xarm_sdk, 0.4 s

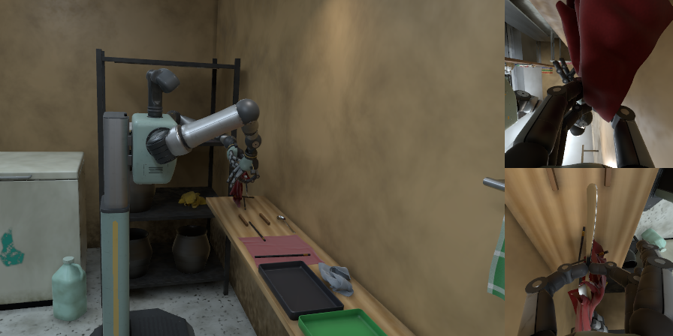R 486 18 145, -1 32 -95, -100 -2 0, 0, tips 0 -10 129, 23 77 145, 0 7 130, -23 81 144. L 496 168 204, 1 -95 -30, 100 0 3, 0, tips 0 4 144, 23 3 145, 0 -11 150, -23 1 145. Base. Camera -91 -1903 691, 29 93 -23, 96 -29 6
right.set_servo_cartesian([486.0, 18.3, 145.4, -179.9, 18.9, -88.8])
right.set_gripper_position(1)
right.move_thumb(0.0, -10.5, 129.0)
right.move_index(23.0, 77.5, 145.2)
right.move_middle(0.0, 7.3, 130.5)
right.move_ring(-23.0, 80.9, 144.2)
left.set_servo_cartesian([495.9, 167.6, 204.4, 173.7, 72.2, 84.2])
left.set_gripper_position(0)
left.move_thumb(0.0, 4.0, 144.5)
left.move_index(23.0, 3.1, 144.5)
left.move_middle(0.0, -11.0, 149.7)
left.move_ring(-23.0, 1.3, 144.7)
base.move(0.0, 0.0, 0.0)

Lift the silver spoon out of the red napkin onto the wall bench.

right.set_servo_cartesian([484.5, 8.8, 140.4, -179.9, 18.4, -88.7])
right.set_gripper_position(0)
right.move_thumb(0.0, -5.5, 125.9)
right.move_index(23.0, 77.6, 145.1)
right.move_middle(0.0, 1.3, 127.4)
right.move_ring(-23.0, 81.3, 144.0)
left.set_servo_cartesian([496.5, 169.3, 205.2, 173.4, 72.2, 83.9])
left.move_thumb(0.0, -4.3, 140.1)
left.move_index(23.0, 2.7, 144.5)
left.move_middle(0.0, 2.6, 144.4)
left.move_ring(-23.0, 1.0, 144.7)
